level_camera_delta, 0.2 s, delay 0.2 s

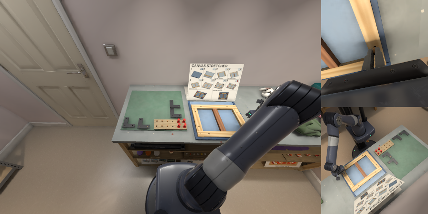R 587 615 380, 0 100 0, 100 0 -2, 7. Base. Camera 682, 0 76 65, 100 0 0

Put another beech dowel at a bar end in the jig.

R501508498500500500493 B500500500
